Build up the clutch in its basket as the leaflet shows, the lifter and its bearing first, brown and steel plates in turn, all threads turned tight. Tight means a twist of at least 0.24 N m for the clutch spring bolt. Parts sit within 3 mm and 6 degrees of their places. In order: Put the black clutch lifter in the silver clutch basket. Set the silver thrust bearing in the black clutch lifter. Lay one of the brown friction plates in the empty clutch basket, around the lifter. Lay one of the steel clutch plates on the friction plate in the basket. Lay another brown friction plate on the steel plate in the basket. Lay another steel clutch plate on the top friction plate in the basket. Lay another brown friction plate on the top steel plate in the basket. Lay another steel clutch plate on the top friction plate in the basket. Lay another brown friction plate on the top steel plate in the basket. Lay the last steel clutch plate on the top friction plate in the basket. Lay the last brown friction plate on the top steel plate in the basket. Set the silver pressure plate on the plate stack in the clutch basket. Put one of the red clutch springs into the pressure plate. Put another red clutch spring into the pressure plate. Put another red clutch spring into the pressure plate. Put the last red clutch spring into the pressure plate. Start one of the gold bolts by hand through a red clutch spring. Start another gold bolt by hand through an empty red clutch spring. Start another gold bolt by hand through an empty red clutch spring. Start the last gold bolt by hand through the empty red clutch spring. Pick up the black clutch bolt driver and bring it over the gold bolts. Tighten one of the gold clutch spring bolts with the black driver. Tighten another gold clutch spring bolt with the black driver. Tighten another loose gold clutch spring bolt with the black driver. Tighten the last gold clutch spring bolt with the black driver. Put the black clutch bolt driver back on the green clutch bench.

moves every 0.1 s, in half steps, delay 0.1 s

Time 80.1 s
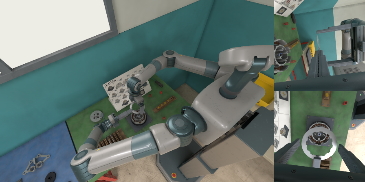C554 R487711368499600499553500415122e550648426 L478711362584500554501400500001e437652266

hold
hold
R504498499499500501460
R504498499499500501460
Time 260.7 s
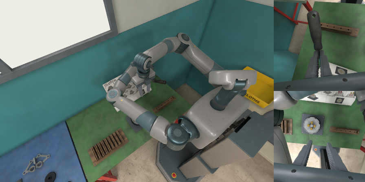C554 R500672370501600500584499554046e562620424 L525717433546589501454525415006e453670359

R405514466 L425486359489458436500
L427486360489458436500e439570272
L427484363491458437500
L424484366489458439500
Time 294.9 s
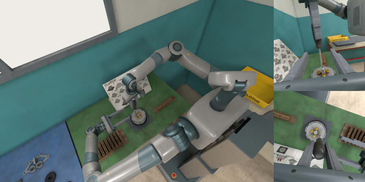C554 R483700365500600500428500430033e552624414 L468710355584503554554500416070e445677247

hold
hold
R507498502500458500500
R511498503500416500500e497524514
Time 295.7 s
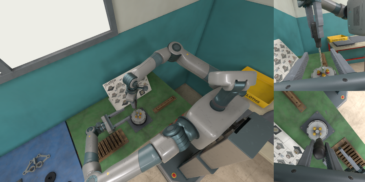C554 R484700366500600499481500402033e552628417 L468710356584503554554500416070e445677247

R514498506501364501500e497534517
R515498508500364500500e497536517
R515498508500364500500e497532514
R515498508500364500500e497532514
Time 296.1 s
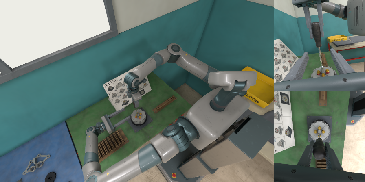C554 R486700367500600500553500415033e552633420 L468710355584503554554500416070e445677247

R512498507501364501500e497530511
R512498507501364501500e497530511
R512498507501364501500e497532511
R514498509500364500500e498528510
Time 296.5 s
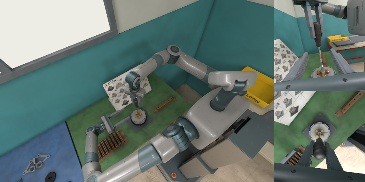C554 R487700368500600500596500474033e553637423 L468710355584503554554500416070e445677247

R515498508500364500500e498528510
R515498508500364500500e498528510
R514498506501364501500e500524508
R514498506501364501500e498524507
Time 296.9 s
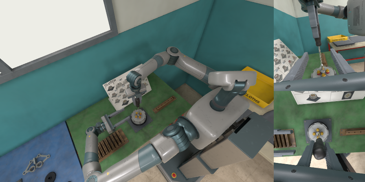C554 R489700370500600500589500546033e553642425 L468710355584503554554500416070e445677247

R512500507501364501500e498524507
R512498507500364500500e504504507
R514498509500364500500e507492507
R515498508500370500500e505492506
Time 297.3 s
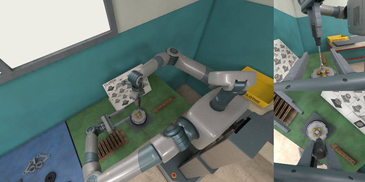C554 R490700371500600500534500594033e553645427 L468710355584503554554500416070e445677247

R513496505500404500500
hold
hold
R503498500
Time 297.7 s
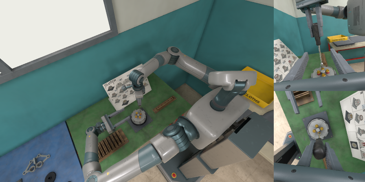C554 R492700372500600500484500599033e555644429 L468710355584503554554500416070e445677247

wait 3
R504500499
R504502499
R504504499
R503504500
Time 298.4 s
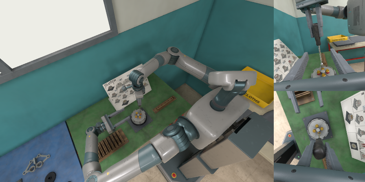C554 R492701372500600500483500599033e555644429 L468710355584503554554500416070e445677247

R503506500
R504506499
hold
R504504499
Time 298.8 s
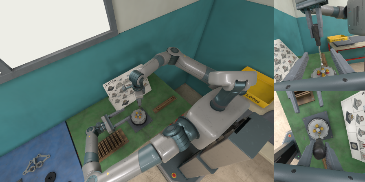C554 R492701372500600500483500599033e555645429 L468710355584503554554500416070e445677247

R501504499
hold
hold
hold
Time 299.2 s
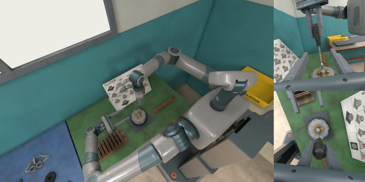C554 R492701371500600500483500599033e554645429 L468710355584503554554500416070e445677247

hold
R503502500
R503500500500502500500
R503500500500524500500
R503498500500552500500
R506498500501572501500
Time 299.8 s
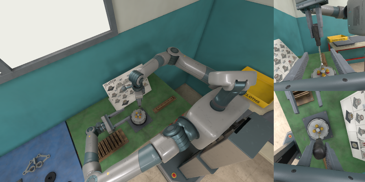C554 R492702371500600500489500599033e554645428 L468710355584503554554500416070e445677247

R506496500501582501500
R506496500501584501500e503482497
R504496502500586500500
R503496500500586500500
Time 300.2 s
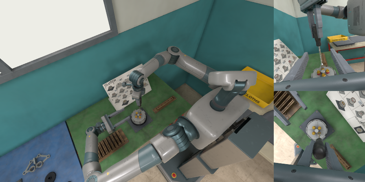C554 R492702372500600500532500595033e555643429 L468710355584503554554500416070e445677247

R504496499500586500500
R504496499501586501500e502478493
R504496499501582501500
R506498500500560500500
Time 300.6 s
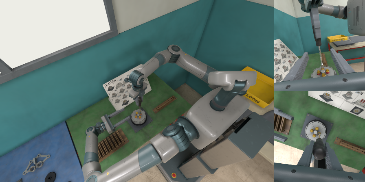C554 R492702371500600500572500569033e556640429 L468710355584503554554500416070e445677247

R504498502500534500500
R503500500
hold
R504502499
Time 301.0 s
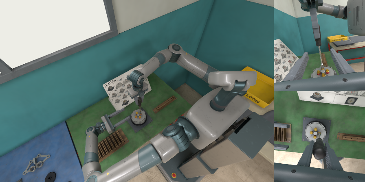C554 R492702372500600499585501553033e556639429 L468710355584503554554500416070e445677247

hold
hold
hold
hold
R504500499501546499500
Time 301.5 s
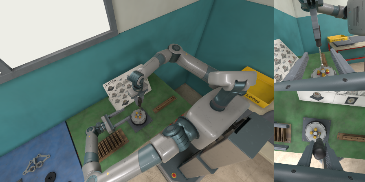C554 R492702371500600500585501553033e556639428 L468710355584503554554500416070e445677247

R504502499501594499500e500482492
R504504499500632500500
R504504499500646500500e505468490
R504504499500650500500
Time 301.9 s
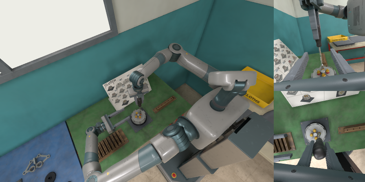C554 R492703371499600500598501518033e556637428 L468710355584503554554500416070e445677247

R506504497500652500500e503464486
R506504497500652500500
R503504497500652500500e503460480
R503504497499652499500
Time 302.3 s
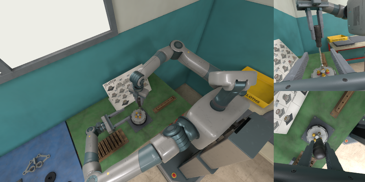C554 R492703371499600500580501440033e558631427 L468710355584503554554500416070e445677247

R503504497499652499500e504458475
R503504497499652499500
R503504497499652499500e502456470
R503504497500652500500
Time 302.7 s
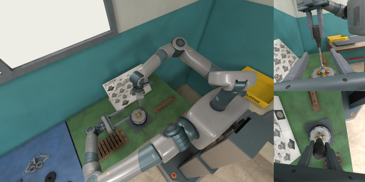C554 R492703371499600500510500400033e559623424 L468710355584503554554500416070e445677247

R501504499500652500500e503454465
R501504499500652500500
R501504499499652499500e503452456
R501504499500652500500
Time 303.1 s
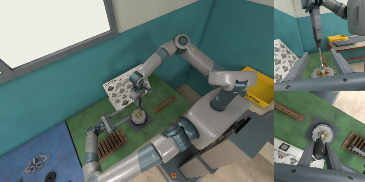C554 R492703371499600500433500426033e560616419 L468710355584503554554500416070e445677247

R501504499500654500500
R501504499500654500500e503452445
R503504500500646500500
R503504500500606500500
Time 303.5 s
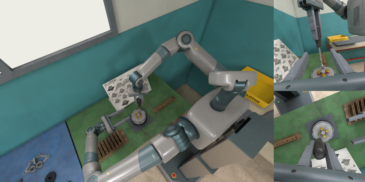C554 R492703371500600500400500501033e562607412 L468710355584503554554500416070e445677247

R503504500500560500511
hold
hold
hold
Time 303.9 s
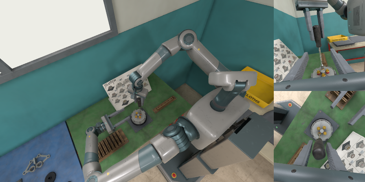C554 R492704371500600500411500545044e562603407 L468710355584503554554500416070e445677247

R504498499501492501500
R504498499501450501500e492518515
R504498499500402500500
R503498500500364500500e487552548
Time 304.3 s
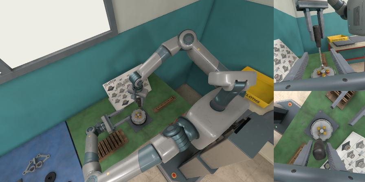C554 R492704371500600500409500540044e562603407 L468710355584503554554500416070e445677247

R503500500500348500500
R503498500500342500500e484560545
R504498499500340500500
R504498499501338499500e485562536
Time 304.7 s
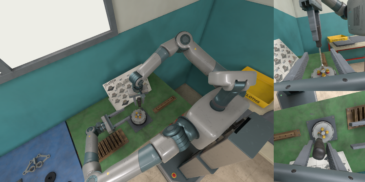C554 R492704371500600500406500465044e561611415 L468710356584503554554500416070e445677247

R503498500500338500500
R503498500500338500500e486556526
R503498500500338500500
R504498502501340501500
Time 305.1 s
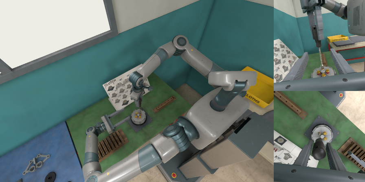C554 R492704371500600500468500405044e559621422 L468710355584503554554500416070e445677247

R504498499501340501500e487552518
R503498500501340501500
R503498500501338499500e487546509
R504498499501338499500
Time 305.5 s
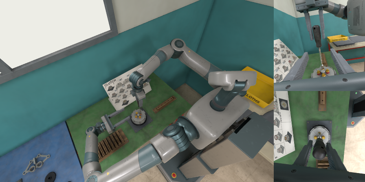C554 R492703371500600500553500415044e558628425 L468710355584503554554500416070e445677247

R504498499501338499500e489540505
R504498499500340500500
R504498499500344500500
R503498500500346500500e491536505
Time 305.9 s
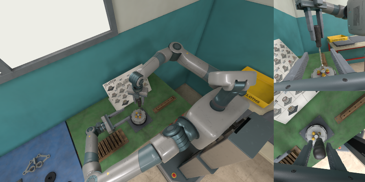C554 R492703371500600500599500487044e556635427 L468710355584503554554500416070e445677247

R503498500500346500500
R503498500500346500500
R504498499500346500500e493530501
R503498500500346500500
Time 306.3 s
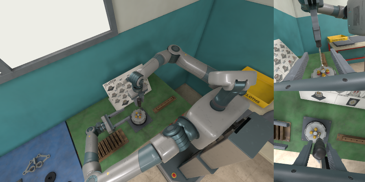C554 R492703371500600500575500566044e555641428 L468710355584503554554500416070e445677247

R504498499500346500500
R503498500500346500500e494524500
R503498500500346500500
R503498500500372500500
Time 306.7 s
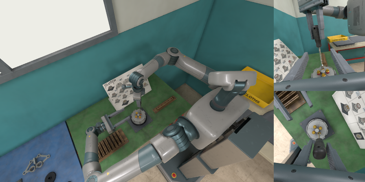C554 R492703371500600500501500600044e554645428 L468710355584503554554500416070e445677247

R504498499500416500500
R504498499499460501460
R504498499499486501460
R503498500500496500460
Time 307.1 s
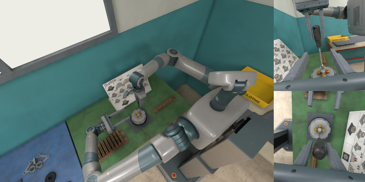C554 R492703371500600500447500585042e554648429 L468710355584503554554500416070e445677247

R503498500500500500490
R503498500500500500490
R503498500500500500490
hold
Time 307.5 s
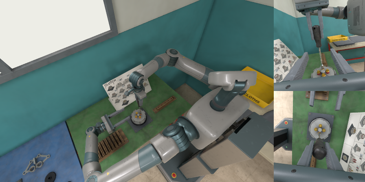C554 R492703371500600500446500584033e554648429 L468710355584503554554500416070e445677247

hold
R504498499
hold
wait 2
R503498500500548500500e507458496
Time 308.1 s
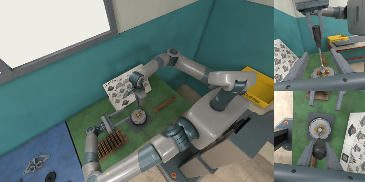C554 R492703371500600500446500584033e554648429 L468710355584503554554500416070e445677247

R503496500500594500500
R503496500500634500500e510444493
R504496499501648501500
R504496499501652501500e505462490
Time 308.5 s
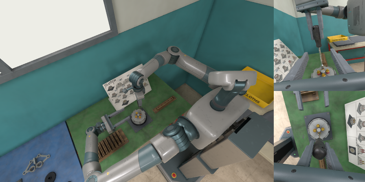C554 R492703371500600500481500598033e555642429 L468710355584503554554500416070e445677247

R504496499501654501500
R503496500500652500500
R503496500500648500500
R503496500500646500500
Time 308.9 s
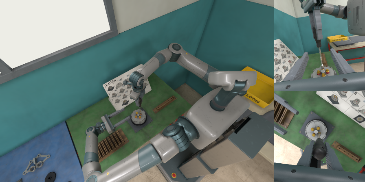C554 R492703371500600500560500580033e556636428 L468710355584503554554500416070e445677247

R503496500500650500500
R504496499500656500500e503466486
R503498500500660500500
R504498499500660500500e505454479
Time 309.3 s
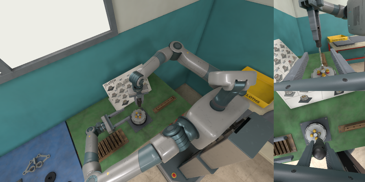C554 R492703371500600500599500511033e557632427 L468710355584503554554500416070e445677247

R503498500500660500500
R504498499500662500500e506450475
R504496499500662500500
R504496499500662500500e505448468
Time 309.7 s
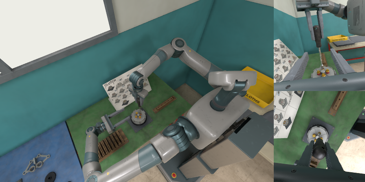C554 R492703371500600500572500431033e559625424 L468710355584503554554500416070e445677247

R504498499500662500500
R504498499500662500500e506446459
R503498500500662500500
R503498500500662500500e507446452
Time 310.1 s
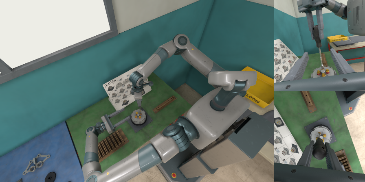C554 R492703371499600500491500400033e560616420 L468710355584503554554500416070e445677247

R503498500500662500500
R503498500500662500500e506444442
R504498499500660500500
R504498499500658500500
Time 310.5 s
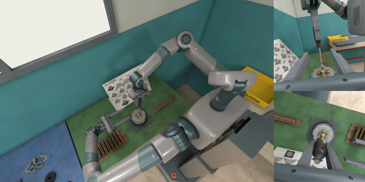C554 R492703371500600500417500444033e562607412 L468710355584503554554500416070e445677247

R504496499500650500500e501470458
R503496500500636500500e500482470
R503496500500596500500
R504496502500554500511
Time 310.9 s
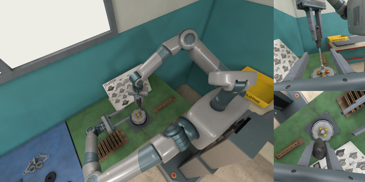C554 R492703371500600500403500524033e563600405 L468710355584503554554500416070e445677247

hold
hold
hold
R503500500500492500500e493516510
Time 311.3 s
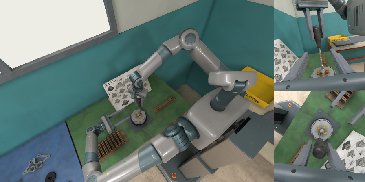C554 R492703371500600500411500546044e563599403 L468710355584503554554500416070e445677247

R504500499500450500500e487542542
R504498499500402500500
R503498500500364500500
R501498501500348500500e483568557
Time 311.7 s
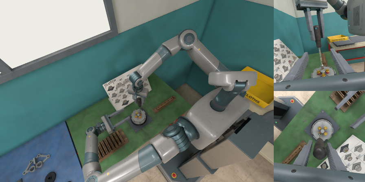C554 R492703371500600500404500527044e562603408 L468710355584503554554500416070e445677247

R501498501500342500500
R501498499500340500500e485562542
R504498499500338500500
R503498500500338500500e485558531
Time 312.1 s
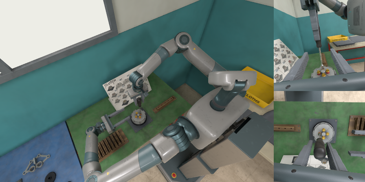C554 R492703371500600500416500445044e561614418 L468710355584503554554500416070e445677247

R503500500500338500500
R503500500500340500500
R504498499500340500500e485554519
R504498499501340501500
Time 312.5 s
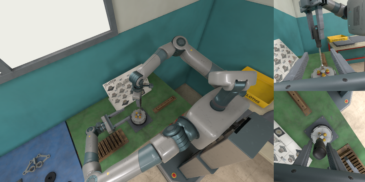C554 R492703371500600500490500401044e559623423 L468710355584503554554500416070e445677247

R504498499501338501500
R503498500501338501500e486550511
R503498500500338500500
R503498500501340499500e490534504
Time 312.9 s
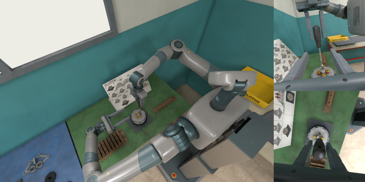C554 R492703371500600500570500429044e557631426 L468710355584503554554500416070e445677247

R504500499501346499500e492522500
R504500499501352501500
R503498500500352500500e493524501
R503498500500350500500
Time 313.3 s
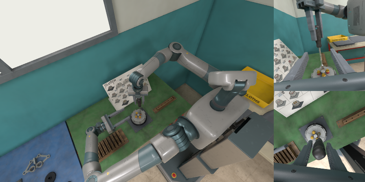C554 R492703371500600500600500506044e556635427 L468710355584503554554500416070e445677247

R503498500500348500500
R503498500500348500500e490532501
R504498499500348500500
R504498499500346500500
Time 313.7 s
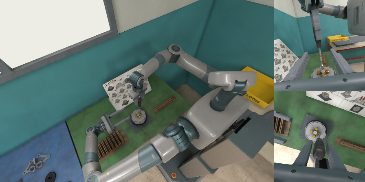C554 R492703371500600500563500578044e555640428 L468710355584503554554500416070e445677247

R504498499500346500500e492530500
R501498499500346500500
R503498500500364500500
R503498497500406500500
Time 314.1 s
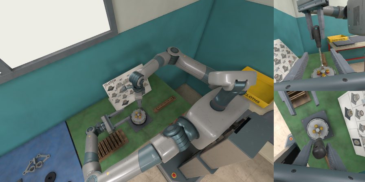C554 R492703371500600500484500599044e554645429 L468710355584503554554500416070e445677247

R503500500500450500460
R503498500500482500460
R503498500500496500464
hold
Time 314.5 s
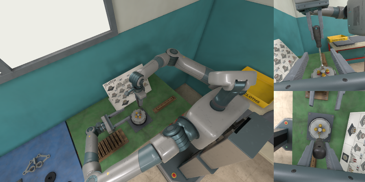C554 R492703371500600500446500584032e554647429 L468710355584503554554500416070e445677247

hold
hold
R504498499501548501500e509454495
R504498499501594501500e510444493
R503498500501634501500e512440492
